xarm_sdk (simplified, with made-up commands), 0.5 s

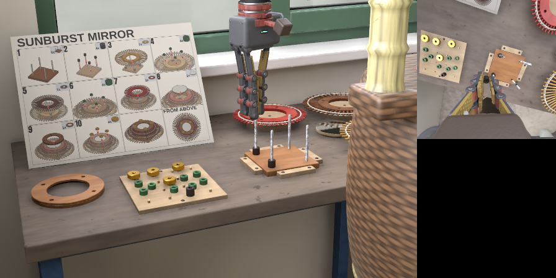R 422 209 143, 0 1 -100, 40 -92 -1, 13. Camera -647 569 474, 92 -23 -33, -25 -97 -3
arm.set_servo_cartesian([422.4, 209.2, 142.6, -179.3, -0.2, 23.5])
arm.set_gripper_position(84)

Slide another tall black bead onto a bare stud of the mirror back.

arm.set_servo_cartesian([488.1, 114.7, 137.5, -180.0, -0.2, 23.4])
arm.set_gripper_position(57)
